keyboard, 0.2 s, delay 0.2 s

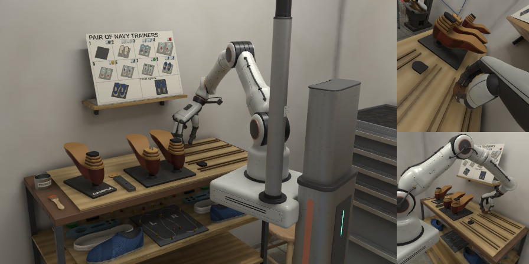R -54 641 1970, -3 100 2, -81 -1 -58, 28, tips 21 46 176, 33 94 177, 9 97 179, -14 60 80, -31 60 72. Base. Camera 717, 0 29 96, 100 0 0

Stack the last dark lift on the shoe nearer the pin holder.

> d4 r24 s31 e12 j1 x15
